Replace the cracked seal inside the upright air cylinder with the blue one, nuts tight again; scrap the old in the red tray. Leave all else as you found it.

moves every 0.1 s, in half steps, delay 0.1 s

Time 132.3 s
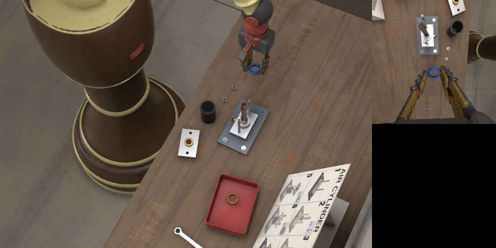C565 R525901475501600500412501547037e472745499

R466448403
R466470401
R469498413
R474518430
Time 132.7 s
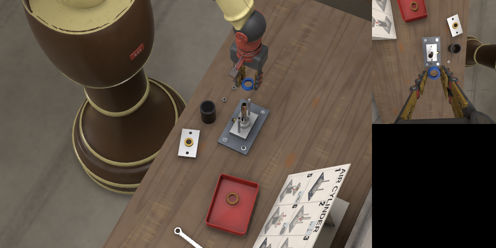C565 R519892456501600501412500547037e463740491

R482530454
R488530475
R493518491
hold
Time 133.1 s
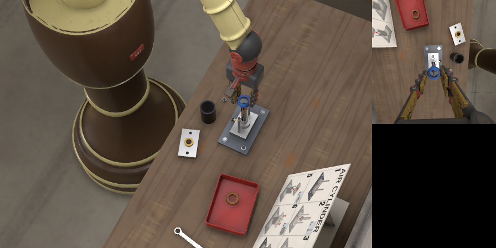C565 R516898447500600501412500547037e463744484

hold
hold
hold
hold
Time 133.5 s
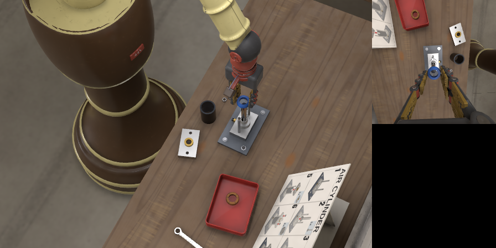C565 R516898447500600500412500547037e464744483

hold
R498516498
R498534498
R498552500
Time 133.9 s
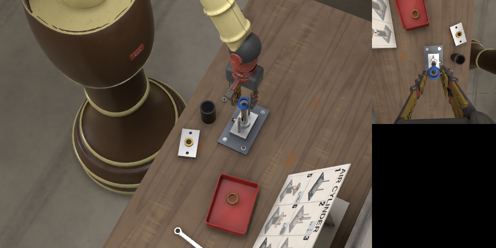C565 R516901447500600500412500547037e464745483

R500558500
R498564502
R496564500
R496562500
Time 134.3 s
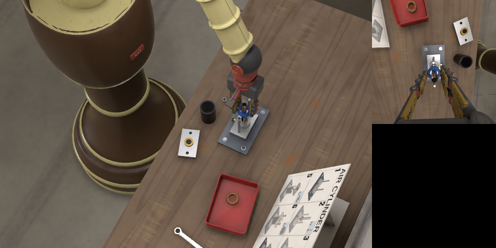C565 R516914447500600500412500547037e470754479

R496556500
R496544502
R496530500
R498518500
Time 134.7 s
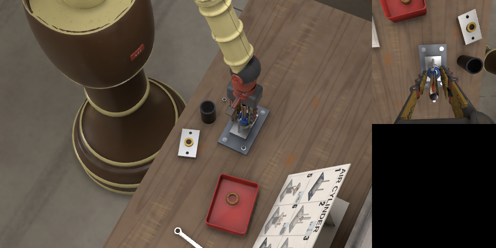C565 R516926447500600500412500547037e475763476

R498516500
hold
hold
R496498500
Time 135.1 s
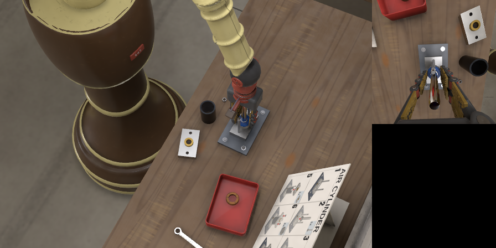C565 R516929447500600500412500547038e476766475

hold
R496498500500500500515
hold
hold
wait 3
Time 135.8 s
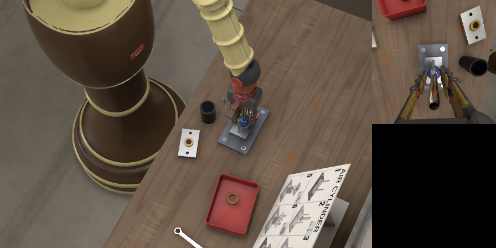C565 R516929447500600500412500547044e476766474

hold
hold
R498496502
hold
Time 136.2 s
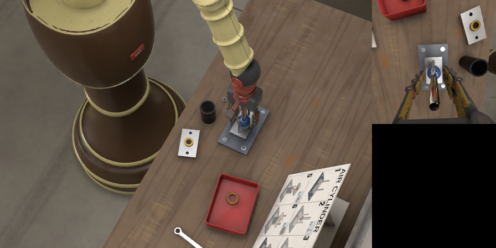C565 R516929447500600500412500547053e476766474

hold
hold
R496478500
R496458500
R498436500
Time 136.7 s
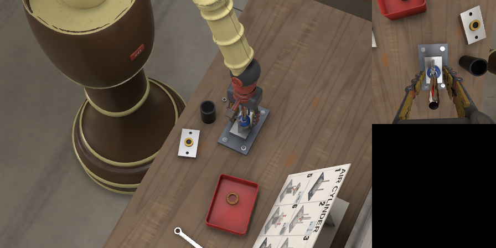C565 R516928447500600500412500547053e476765475

R496428500
R498422498
R498422500500500500512
R498424500
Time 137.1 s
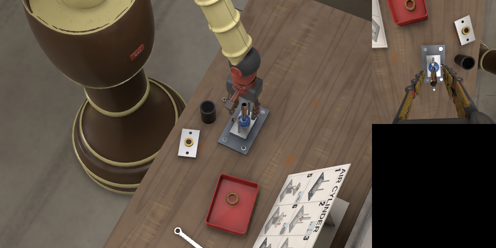C565 R516914447500600500412500547053e470755479

R496430500
R486442503492494499500
R477454506482486496500
R469470511476482498500
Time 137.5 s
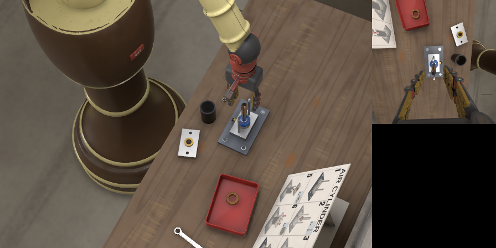C565 R515900447501600497411502546058e464745484

R469482511472480498500
R469490511472478498500
R469492511472478498500
R469494511472480500500
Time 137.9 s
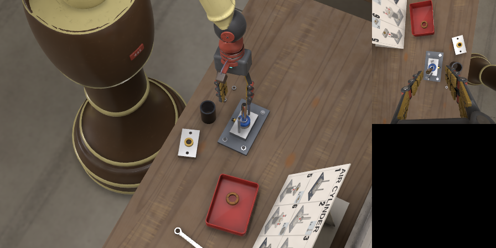C565 R509896449506597477405512529065e457738495

R467500511470480501500
R467504513470480503500
R467506513468480503500
R467506511468480503500
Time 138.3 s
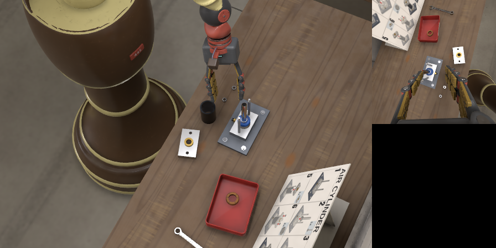C565 R502896452509590458402515512065e449743505

R461514513463476505500
R448532518451472510500
R444552521443470511500
R452572522449474510500
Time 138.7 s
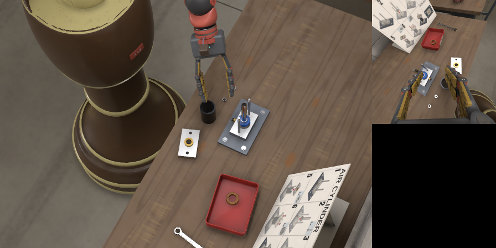C565 R495900454514578439401512493065e444751512

R467578515463482509500e567606514
R479568506479490506500
R490548501492496503500e553552494
R494520499e531522495
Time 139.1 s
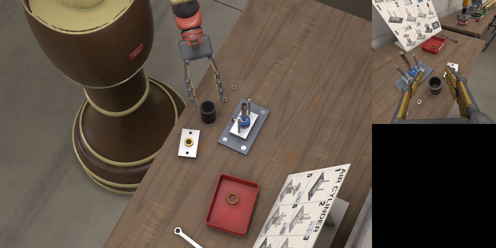C565 R488915458519560422403500477065e454771516

R492504501
hold
hold
hold
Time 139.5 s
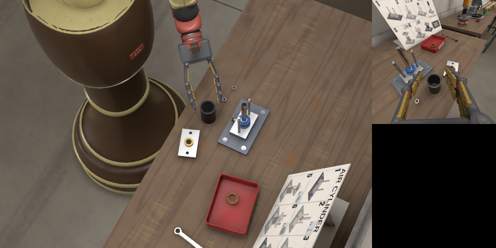C565 R487918458519559421403500477065e458774516

hold
hold
hold
hold
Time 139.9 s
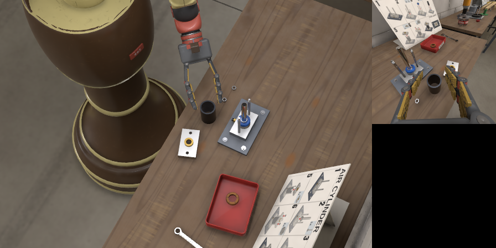C565 R488918458519559421403500477065e458774515

R498516500
R500538498e533540491
R498556498e550556484
R500562498
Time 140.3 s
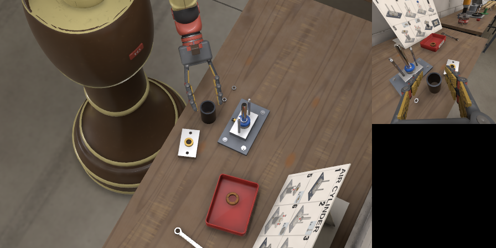C565 R488922457519559421403500477065e461778515

R498550500
R496528502
R494510503500498498500
hold
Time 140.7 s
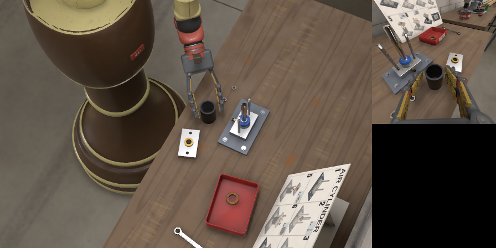C565 R488933457518559421403500477065e467788513

R498498500
R498498498500500500477
R498498498
hold
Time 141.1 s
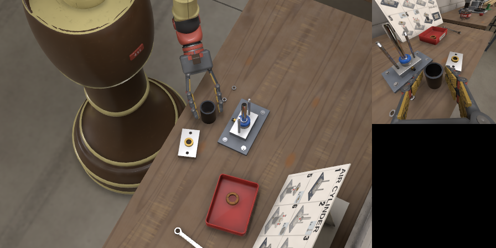C565 R488933457519559421403500476065e467789513

hold
hold
hold
hold
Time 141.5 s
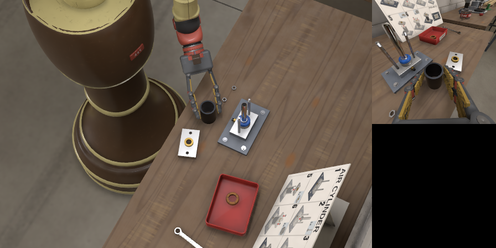C565 R488933457519559421403500476051e467788513

hold
hold
R498496500500500500493
R498496500500500500504
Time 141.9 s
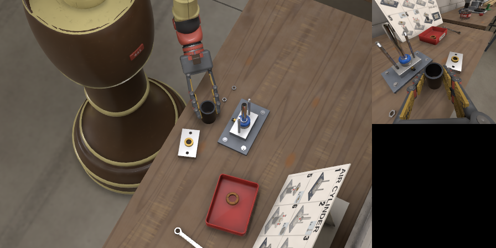C565 R488933457519559421403500476047e467788513

hold
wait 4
R498480500
R498458500
R500428500
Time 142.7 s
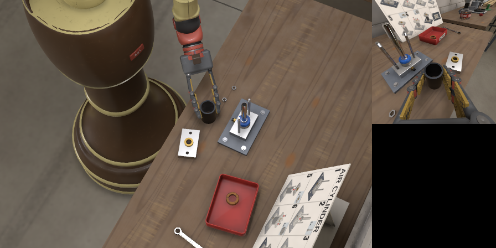C565 R488932457519559421403500476047e466787513

R502406498500504500500
R510388495500506500500
R521380490500510500500
R535382485500516500500
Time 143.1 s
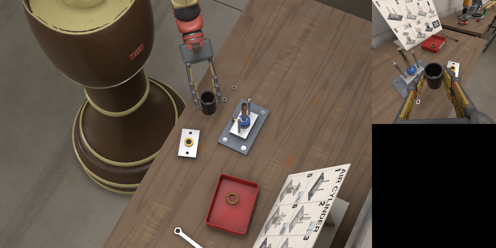C565 R490912457518559422402500478047e457765516

R550392480500520500500
R564410477500524502500
R572430476500526500500
R574458476500528500500
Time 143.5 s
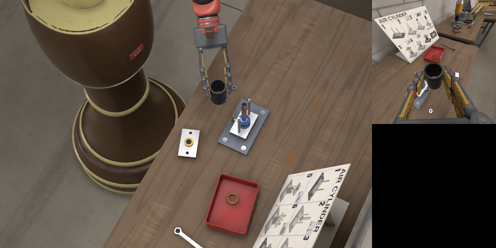C565 R499893454508560420400500490047e456754516

R568482478498526500500
R552506482496520500500
R533522487496512498500
R515538493
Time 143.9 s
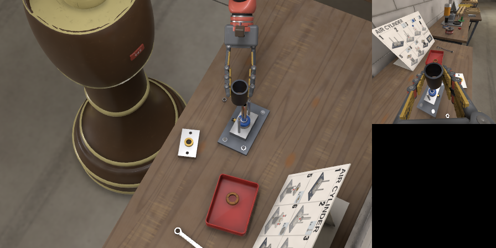C565 R514889449493559420400499509047e467757515

R502550498
R496562500
R496568500
R498570500
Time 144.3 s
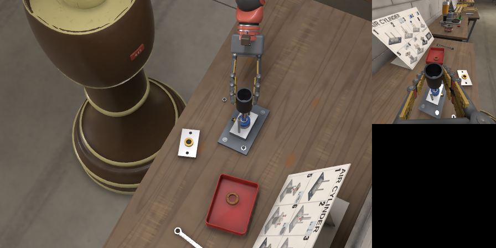C565 R516900448491559419401500511047e474766514

R498568500502500500500
R498556502
R496542502
R496522502
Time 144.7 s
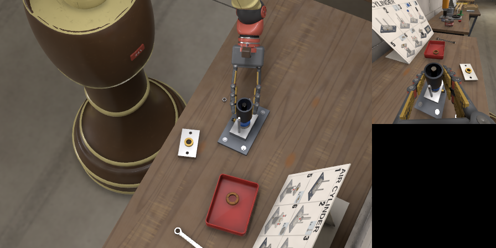C565 R516914448490559420401500512047e480777512

hold
hold
hold
hold
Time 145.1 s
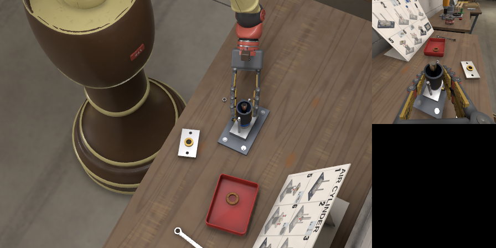C565 R516917448491559420401500511047e481780512

hold
hold
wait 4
R496498500
R496502498
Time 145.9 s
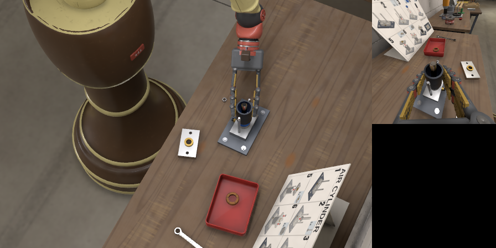C565 R516917448491559420401500511047e481780512

R496506498
R498508498
R498508500
R498508500
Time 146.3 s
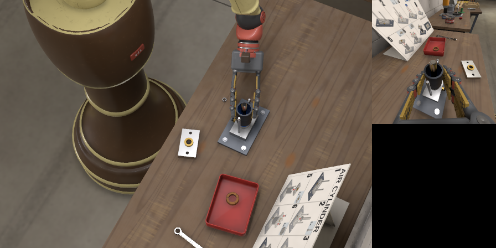C565 R516920448491559420401500511047e482781512

R496508500
R496508500
R496508500
R498506500
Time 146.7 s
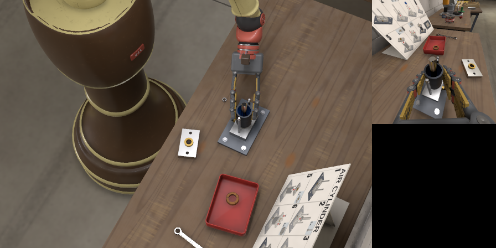C565 R516922448491559420401500511047e482783511

R498506500
R498508500
R496508502
R496508502
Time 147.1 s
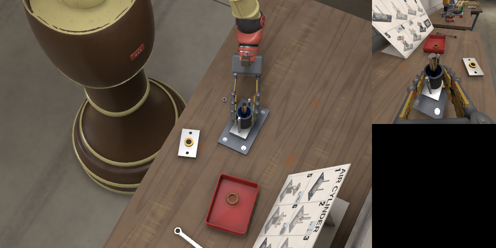C565 R516924448491559420401500511047e483785511

R496504500
R496502500
R498498500
hold
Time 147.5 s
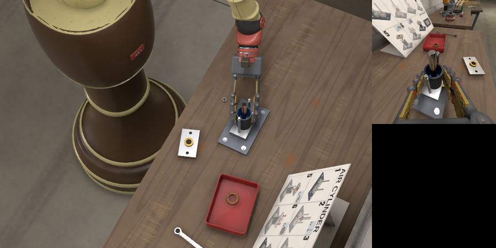C565 R516926448491559420401500511047e484787511

hold
R498496500500500500517
hold
hold
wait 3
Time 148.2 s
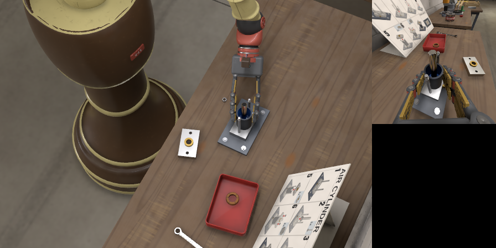C565 R516926448491559420401500511051e484787511

hold
hold
hold
hold
R496478500
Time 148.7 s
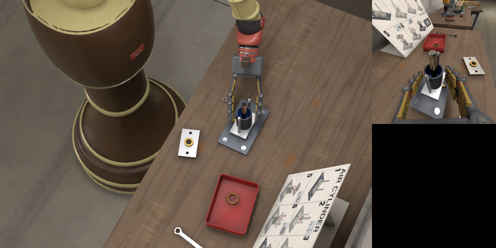C565 R516926448491559420401500511064e484787511

R496458500
R496438500
R496428500
R498422500
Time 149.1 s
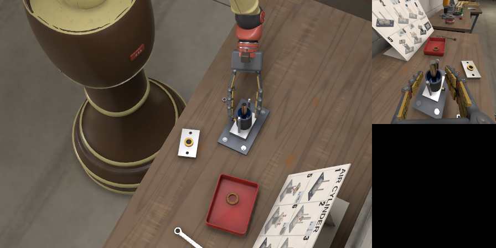C565 R516917448491559420401500511064e481781512

R496422500500500500506
R496426500
R494428498
R482436495
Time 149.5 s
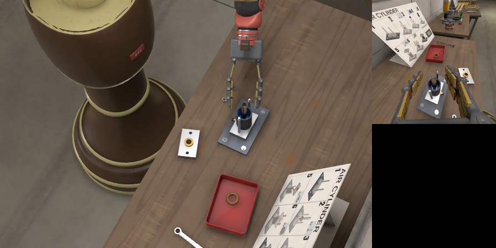C565 R516902448492559420401501510064e475768513

R465448489
R439462483500504500500
R416476475
R396500469
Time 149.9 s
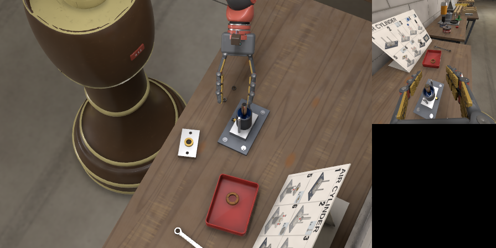C565 R507892445491560420401500512070e467758512

R388524469500502500500
R392552471500504500500
R406570472500504500500
R424590478
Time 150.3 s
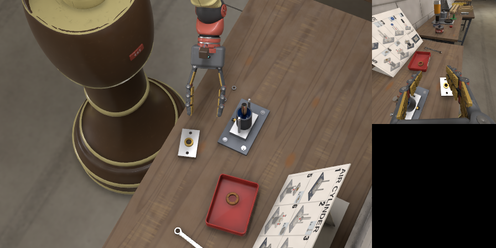C565 R485899439490560421401501513070e459758507

R439604483502502500500
R457608490
R472602496
R486580499
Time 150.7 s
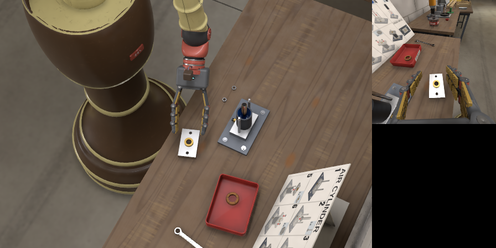C565 R474923435488560421401500515070e465779498

R492554501
R498524500
hold
R498498500
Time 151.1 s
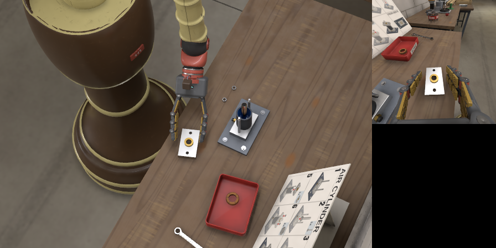C565 R473931435489560421401500515070e467786496

hold
hold
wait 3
R498496500
hold
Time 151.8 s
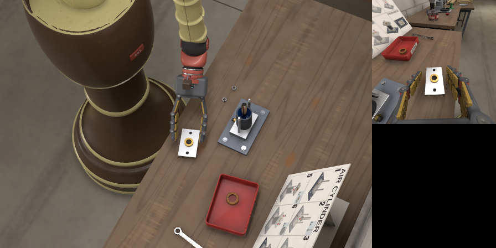C565 R473931435489561421401500514070e467786496

hold
R498498500
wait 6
R496498500
hold
hold
hold
R496514502
R496530502
R496534502
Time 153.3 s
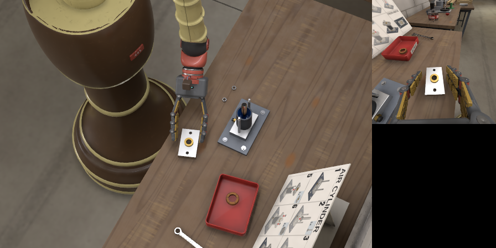C565 R473932435489561421401500514070e467787496

R498524500
R498512500
R496502502
Re498506504
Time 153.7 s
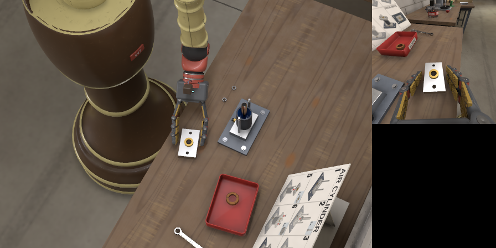C565 R473938435489560421401500514070e469793495

R496498500500500500478
hold
hold
hold
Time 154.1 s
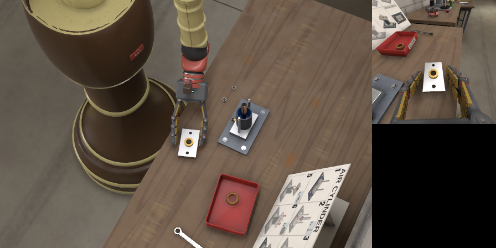C565 R473938435488560421401500514070e469793495

hold
hold
hold
hold
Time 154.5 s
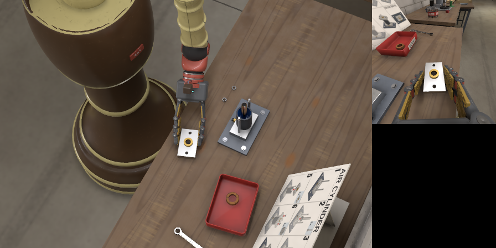C565 R473938435488560421401500515056e469793495

hold
R498498500500500498490
hold
hold
